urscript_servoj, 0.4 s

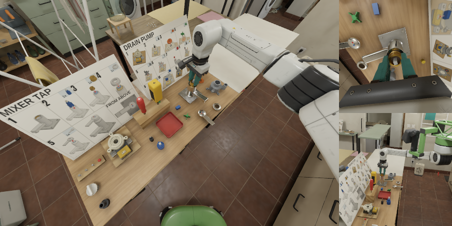R joints 28 73 -82 60 -109 88 -94, 927 67 119, 0 0 -100, 81 59 0, 30. Torso joints 552. Base. Head 0 63. Camera 506 195 573, 45 0 -89, 0 -100 0
servoj([0.4811, 1.2703, -1.4387, 1.0509, -1.8969, 1.5293, -1.6422])
rq_move(174)
set_torso([0.552])
set_base([0.000, 0.000, 0.0000])
set_head([-0.0016, 1.0995])

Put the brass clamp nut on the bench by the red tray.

servoj([0.4851, 1.3014, -1.4272, 1.0700, -1.8756, 1.5609, -1.6310])
rq_move(253)
set_base([0.000, 0.000, 0.0001])
set_head([-0.0001, 1.0976])
